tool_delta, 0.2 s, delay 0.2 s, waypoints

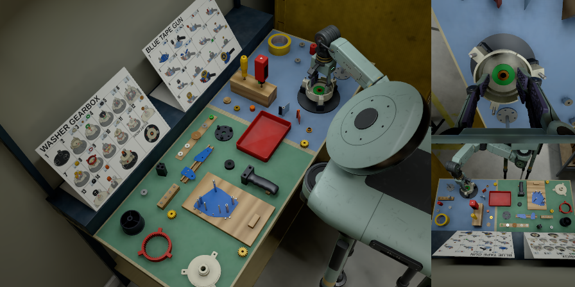R 302 1268 1200, -1 100 -1, -68 0 73, 54. Base. Camera 1343, -8 80 59, 100 10 0

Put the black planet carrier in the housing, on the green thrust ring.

R500500481500499500500 B500500500
